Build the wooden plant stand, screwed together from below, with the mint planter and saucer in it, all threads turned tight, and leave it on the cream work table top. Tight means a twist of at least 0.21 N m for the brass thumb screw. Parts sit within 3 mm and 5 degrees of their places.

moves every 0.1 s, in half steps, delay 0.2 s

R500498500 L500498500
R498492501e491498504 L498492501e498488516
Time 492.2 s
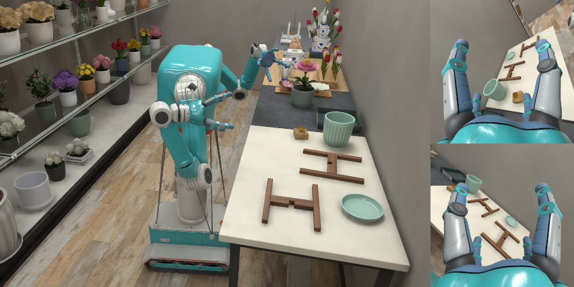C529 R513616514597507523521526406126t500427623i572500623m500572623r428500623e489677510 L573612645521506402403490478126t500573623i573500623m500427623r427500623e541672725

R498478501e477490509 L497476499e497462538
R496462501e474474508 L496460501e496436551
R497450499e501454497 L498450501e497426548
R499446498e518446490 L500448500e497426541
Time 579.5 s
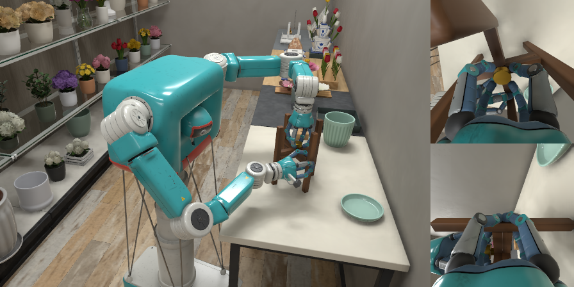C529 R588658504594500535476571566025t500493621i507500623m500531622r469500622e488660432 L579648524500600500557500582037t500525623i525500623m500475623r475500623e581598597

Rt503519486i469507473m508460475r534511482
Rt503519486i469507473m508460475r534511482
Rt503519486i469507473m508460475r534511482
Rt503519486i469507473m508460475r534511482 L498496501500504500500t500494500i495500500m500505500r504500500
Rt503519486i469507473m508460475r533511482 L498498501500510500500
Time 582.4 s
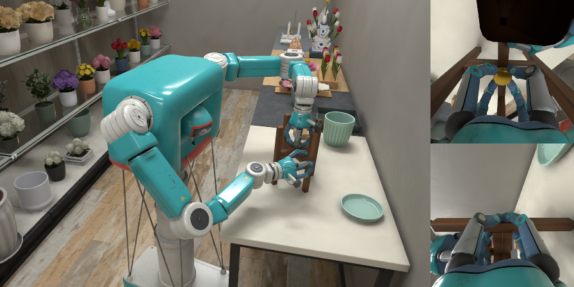C529 R587657504594500535476571566025t500493621i507500623m500531622r469500622e488660432 L579648524500600500457500410025t500519623i518500623m500481623r480500623e581598597

Rt503519486i469507473m508460475r533512483 L498496501500566500500i478501488r522501489
Rt503519486i469507473m508460474r533512482 L498496501500564500500i478501488r521501489
Rt503519486i469507474m508460475r533512483 L497496499500564500500i478501488r521501489
Rt503519486i469507474m508460475r533512483 L497496499500566500500i478501487r521501488
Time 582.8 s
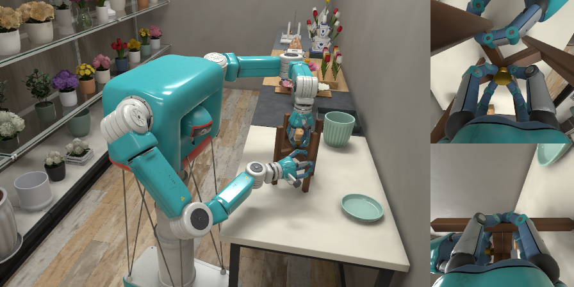C529 R587657504594500535476571566025t500493621i507500623m500531622r469500622e488660432 L579648524500600500419500441025t500519623i518500623m500481623r480500623e581599597

Rt503519486i469507473m508460475r533512483 L498496501500566500500i478501487r522501488
Rt503519486i469507473m508460475r533512483 L498496501500566500500i478501488r522502489
Rt503519486i469507474m508460475r533512483 L498496501500566500500i478502488r521502489
Rt503519486i469507474m508460475r533512483 L498496501500566500500i478502488r521502489
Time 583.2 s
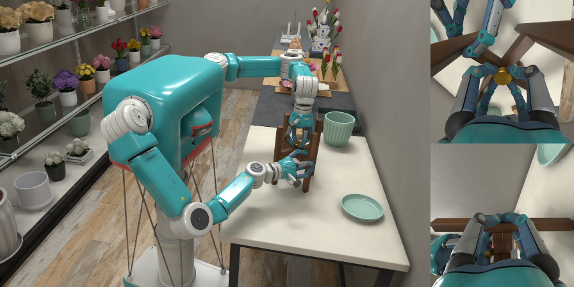C529 R587657504594500535476571566025t500493621i507500623m500531622r469500622e488660432 L579648523500600500401500485025t500519623i518500623m500481623r480500623e581599597

Rt503519486i469507474m508460475r533512483 L497496502500566500500i478502488r521502489
Rt503519486i469507474m508460475r533512483 L497496502500564500500i478502488r521502489
Rt503519486i469507474m508460475r533512483 L498496501500564500500i478502487r521502489
Rt503519486i469507474m508460475r533512483 L498496501500566500500i478502487r521502489
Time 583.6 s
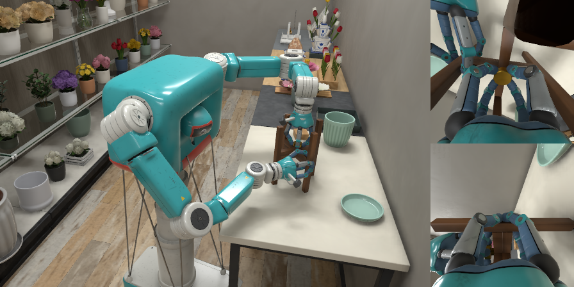C529 R587657504594500535476571566025t500493621i507500623m500531622r469500622e488660432 L579648524500600500406500534025t500519623i518500623m500481623r480500623e581599597

Rt503519486i469507474m508460475r533512483 L498496501500566500500i478502488r521502489
Rt503519486i469507474m508460475r533512483 L497496499500566500500i478502488r521502489
Rt503519487i470507475m508460475r533512483 L497496499500566500500i478502488r521502489
Rt503519486i469507474m508460475r533512483 L498496501500566500500t500483491i478502488r522502489
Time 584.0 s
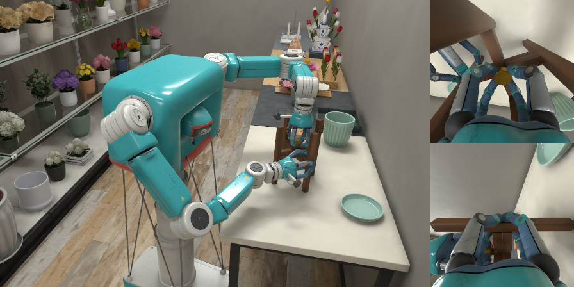C529 R587657504594500535476571566025t500493621i507500623m500531622r469500622e488660432 L579648524500600500432500574025t500519623i518500623m500481623r480500623e581599597

Rt503519486i469507473m508460475r533512483 L497496502500554500500i478502488r521502489
Rt503519487i469507474m508460475r533512483 L497496502500532500500i478502487r521502488
Rt503519486i469507474m508460475r533512483 L498496501500516500500i478502487r521502488
Rt503519486i469507474m508460475r533512483 L498496501500512500500i478502488r521502489
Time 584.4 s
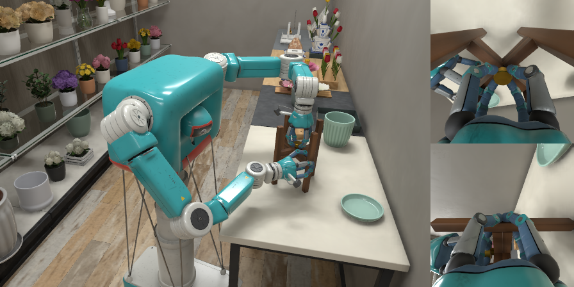C529 R588658504594500534476571566025t500493621i507500623m500531622r469500622e488660432 L579648524500600501468499595025t500519623i518500623m500481623r480500623e581599596

Rt503519486i469507474m508460475r533512483 L498496501500512500500i478502487r521502489
Rt503519487i469507474m508460475r533512483 L498496501500510500500i478502487r521502489
Rt503519486i469507474m508460475r533512483 L497496499500508500500i478502487r521502489
Rt503519486i469507474m508460475r533512483 Li478502487r521502489
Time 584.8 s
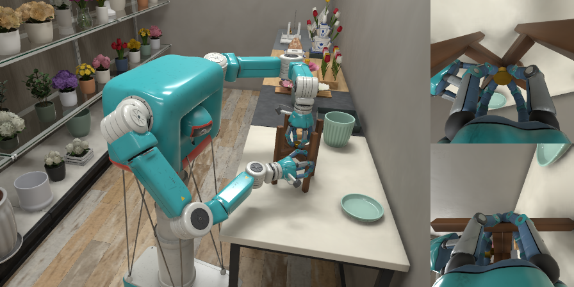C529 R587658504594500535476571566025t500493621i507500623m500531622r469500622e488660432 L579648524500600501481499598025t500519623i518500623m500481623r480500623e581599596

Rt503519486i469507473m508460474r533512483 Li478502487r521503489
Rt503519486i469507473m508460475r533512483 Li478503487r521503489
Rt503519486i469507474m508460475r533512483 Li478503487r521503489
Rt503519486i469507474m508460475r533512483 L498496501499498498500t500491496i488501495m500512495r511501495
Rt503519486i469507473m508460474r533512483 L498496501499494498500t500499500i499500500m500501500r501500500
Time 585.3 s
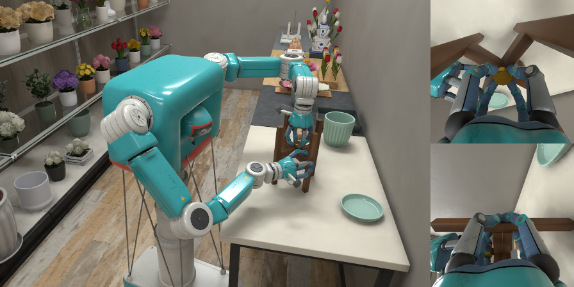C529 R587657504594500535476571566025t500493621i507500623m500531622r469500622e488660432 L579648524500600501486499599025t500519623i518500623m500481623r480500623e581599596

Rt503519486i469507473m508460474r533512483 L498496501500468500500t500501500i501500500m500499500r499500500
Rt503519486i469507473m508460474r533512483 L498496501500428500500t500502500i502500500m500497500r498500500
Rt503519486i469507473m508460475r533512483 L498496501500398500500t500504499i503500499m500497499r497500499e500494500
Rt503519486i469507473m508460475r533512483 L498498501500390500500i503500499m500497499r497500499
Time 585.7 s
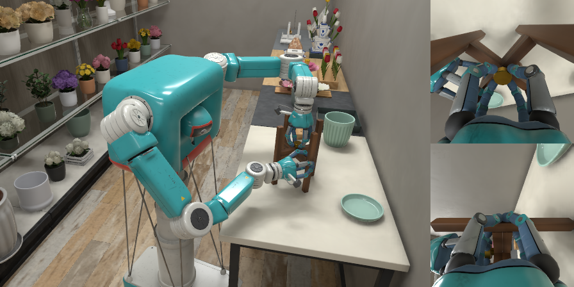C529 R588658504594500535476571566025t500493621i507500623m500531622r469500622e488660432 L579648524500600501476500597028t500521624i520500623m500480624r478500623e581599596

Rt503519486i469507473m508460474r533512483 L498498501500388500500t500503500i503500500
Rt503519486i469507473m508460474r533512483 L498498501500388500500i503500500m500498500r499500500
Rt503519486i469507473m508460474r533512483 L498496501499388498500r500500501
Rt503519486i469507473m508460474r533512483 L498496501499388498500r500500501
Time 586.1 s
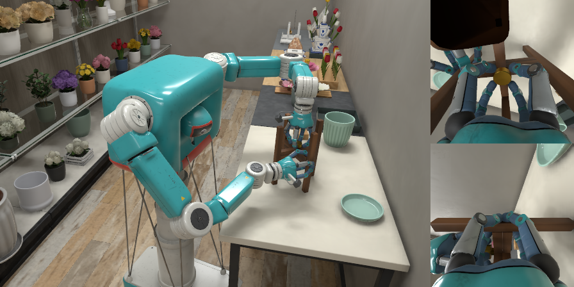C529 R588658504594500535476571566025t500493621i507500623m500531622r469500622e488660432 L579648524500600501409500542035t500525623i523500623m500476622r475500622e581599596

Rt503519486i469507473m508460474r533512483 L498496501500388500500
Rt503519486i469507474m508460475r533512483 L498498501500386500500
Rt503519486i469507474m508460475r533512483 L497498499500386500500
Rt503519486i469507473m508460475r533512483 L497498499500388500500
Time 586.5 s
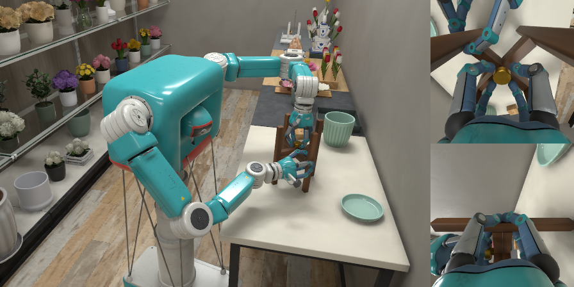C529 R588658504594500535476571566025t500493621i507500623m500531622r469500622e488660432 L579648524500600500408500461036t500525623i525500623m500476623r475500623e581599597

Rt503519486i469507473m508460475r533512483 L498496501500388500500e500494500
Rt503519486i469507473m508460474r533512483 L498496501502388499500
Rt503519486i469507473m508460474r533512483 L497496502502388499500
Rt503519486i469507473m508460474r533512483 L498498501499388498500
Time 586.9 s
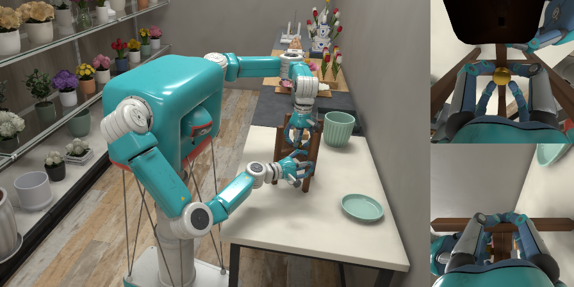C529 R588658504594500535476571566025t500493621i507500623m500531622r469500622e488660432 L579648523500600500457500410036t500525623i525500623m500476623r475500623e581599597

Rt503519486i469507473m508460474r533512483 L498498501499388498500
Rt503519486i469507473m508460474r533512483 L498496501500388500500
Rt503519486i469507473m508460474r533512483 L497496499500386500500
Rt503519486i469507473m508460474r533512483 L497498499500386500500
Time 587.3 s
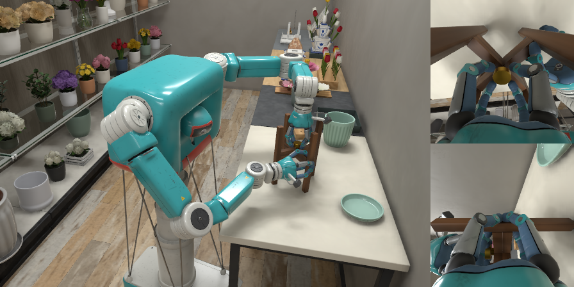C529 R588657504594500535476571566025t500493621i507500623m500531622r469500622e488660432 L579648524500600500547500412036t500525623i525500623m500476623r475500623e581599597

Rt503519486i469507473m508460474r533512483 L498498501500388500500
Rt503519486i469507473m508460474r533512483 L498496501500388500500e500494500
Rt503519486i469507473m508460474r533512483 L498496501502388499500
Rt503519486i469507473m508460474r533512483 L498496501502388499500
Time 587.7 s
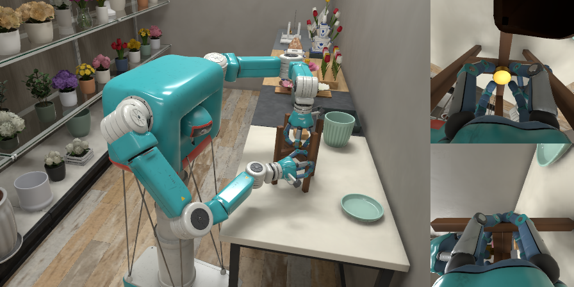C529 R588658504594500535476571566025t500493621i507500623m500531622r469500622e488660432 L579648523500600500594500466036t500525623i525500623m500476623r475500623e581599597

Rt503519486i469507473m508460474r533512483 L498498501500388500500
Rt503519486i469507473m508460474r533512483 L498498501500388500500
Rt503519486i469507473m508460474r533512483 L498498501500396500500
Rt503519486i469507473m508460474r533512483 L497496499500412500500
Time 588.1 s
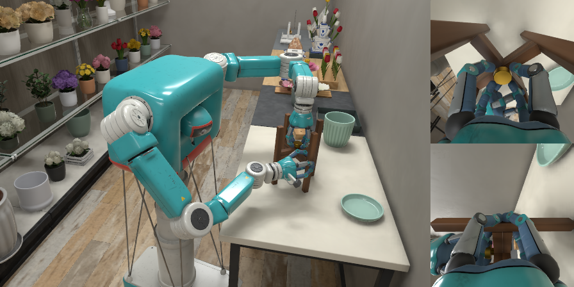C529 R588658504594500535476571566025t500493621i507500623m500531622r469500622e488660432 L579648524500600500583500556036t500525623i525500623m500476623r475500623e581598597

Rt503519486i469507473m508460474r533512483 L497496499500438500500
Rt503519486i469507473m508460474r533512483 L498496501500470500500
Rt503519486i469507473m508460474r533512483 L498498501
Rt503519486i469507473m508460474r533512483 L498498501
